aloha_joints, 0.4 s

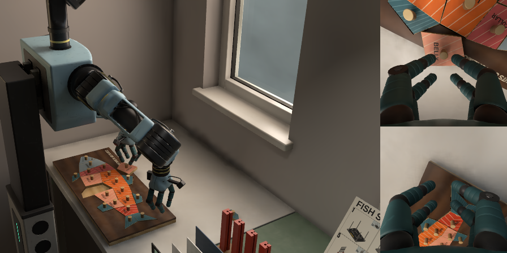R joints 39 76 -89 128 47 -62 -146, 267 -274 898, 0 0 -100, -88 -48 0, 23, tips 19 -20 131, 19 20 131, -19 19 131, -19 -19 131. L joints 6 20 -46 110 18 -99 -12, 321 83 888, 0 0 -100, -47 89 0, 23, tips 19 19 131, 19 -20 131, -19 -20 131, -19 19 131. Torso joints 862. Base. Camera -408 -1441 1872, 50 74 -44, 84 -55 3
[0.101, 0.350, -0.809, 1.917, 0.316, -1.720, -0.217, 0.20, 0.019, 0.019, 0.131, 0.019, -0.020, 0.131, -0.019, -0.020, 0.131, -0.019, 0.019, 0.131, 0.679, 1.328, -1.547, 2.235, 0.819, -1.087, -2.543, 0.21, 0.019, -0.020, 0.131, 0.019, 0.020, 0.131, -0.019, 0.019, 0.131, -0.019, -0.019, 0.131, 0.862, 0.000, 0.000, 0.000]

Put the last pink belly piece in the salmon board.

[0.093, 0.349, -0.818, 1.873, 0.306, -1.669, -0.224, 0.11, 0.019, 0.014, 0.131, 0.019, -0.013, 0.131, -0.019, -0.013, 0.131, -0.019, 0.013, 0.131, 0.679, 1.328, -1.548, 2.236, 0.819, -1.087, -2.543, 0.21, 0.019, -0.020, 0.131, 0.019, 0.020, 0.131, -0.019, 0.019, 0.131, -0.019, -0.019, 0.131, 0.862, 0.000, 0.000, 0.000]
